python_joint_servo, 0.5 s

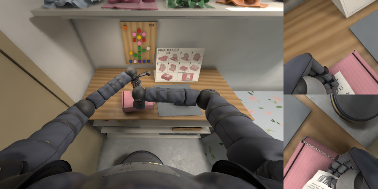R joints 64 15 -90 98 46 -85 -96, 511 0 881, 82 1 -57, -57 -1 -82, 0, tips 13 51 121, 21 62 123, 3 61 126, -13 64 122, -28 70 109. L joints 52 11 -56 70 43 -79 50, 592 7 868, -36 -20 -91, -93 2 37, 0, tips 15 -41 124, 21 -50 125, 4 -48 124, -12 -49 121, -27 -53 110. Torso joints 746. Base. Head 0 53. Camera 124 0 1450, 61 0 -79, 0 -100 0
right.servo_j([1.111, 0.264, -1.568, 1.716, 0.799, -1.485, -1.673])
right.gripper.move(0.000)
right.move_thumb(0.013, 0.051, 0.121)
right.move_index(0.021, 0.062, 0.123)
right.move_middle(0.003, 0.061, 0.126)
right.move_ring(-0.013, 0.064, 0.122)
right.move_little(-0.028, 0.070, 0.109)
left.servo_j([0.915, 0.190, -0.979, 1.225, 0.743, -1.376, 0.871])
left.gripper.move(0.000)
left.move_thumb(0.015, -0.041, 0.124)
left.move_index(0.021, -0.050, 0.125)
left.move_middle(0.004, -0.048, 0.124)
left.move_ring(-0.012, -0.049, 0.121)
left.move_little(-0.027, -0.053, 0.110)
torso.move(0.746)
base.move(0.000, 0.000, 0.000)
head.move(0.000, 0.919)

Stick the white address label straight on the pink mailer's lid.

right.servo_j([1.112, 0.264, -1.567, 1.717, 0.800, -1.486, -1.673])
right.move_thumb(0.013, 0.057, 0.118)
right.move_index(0.021, 0.056, 0.122)
right.move_middle(0.003, 0.056, 0.124)
right.move_ring(-0.012, 0.064, 0.122)
left.servo_j([0.871, 0.218, -0.987, 1.327, 0.722, -1.406, 0.925])
left.move_thumb(0.015, -0.044, 0.123)
left.move_index(0.021, -0.048, 0.125)
left.move_middle(0.004, -0.049, 0.125)
left.move_ring(-0.012, -0.052, 0.122)
left.move_little(-0.027, -0.054, 0.110)
